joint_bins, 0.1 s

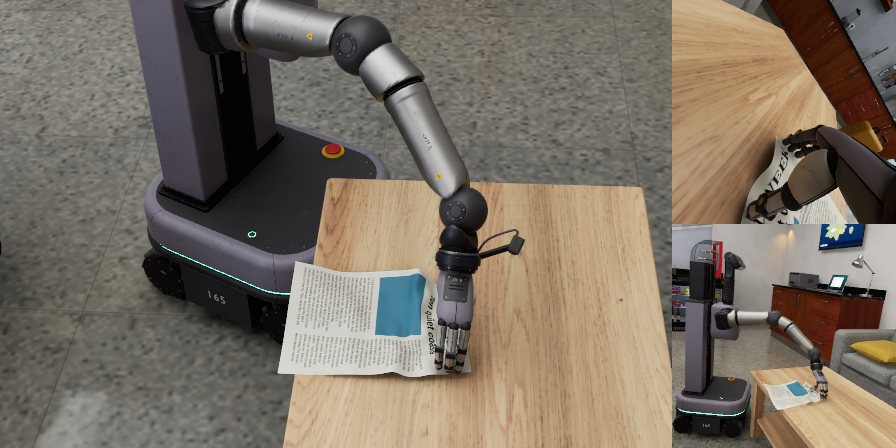R joints 103 0 -29 55 -11 -34 71, 620 -369 452, -5 -3 -100, 40 -92 1, 79, tips 13 -6 104, 18 85 105, 3 85 106, -11 85 102. Torso joints 366. Camera 1108 -1379 1699, -42 61 -67, 85 53 -5

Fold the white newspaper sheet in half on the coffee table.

126 128 128 126 128 128 129 255 128 128 128 128 128 128 128 128 128 128 128 128 128
